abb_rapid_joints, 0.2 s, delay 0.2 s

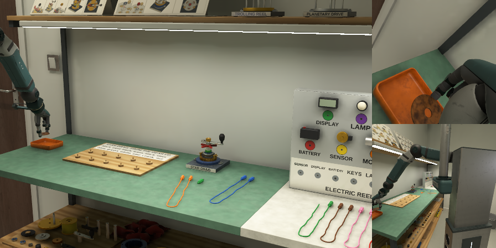R joints -77 70 74 -2 0, 201 673 901, 0 1 -100, 22 97 1, 31, tips 15 15 124, 15 78 125, 7 44 65. Torso joints 810. Base. Camera 885 -1498 1462, 0 97 -23, 100 0 0
MoveAbsJ [-76.9,70.4,73.6,-1.7,-0.2], vmax, fine, tool0;
g_MoveTo 31.2;
Set_thumb [14.8,15.0,124.1];
Set_index [15.1,78.0,125.5];
Set_middle [6.7,44.5,64.8];
Set_torso [810.2];
Set_base [0.0,0.0,0.0];

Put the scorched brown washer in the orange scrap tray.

MoveAbsJ [-77.1,76.6,62.4,2.7,0.1], vmax, fine, tool0;
g_MoveTo 15.8;
Set_thumb [14.9,21.4,123.5];
Set_index [15.3,71.4,124.3];
Set_middle [6.7,44.6,64.8];
Set_base [-0.2,0.0,0.0];
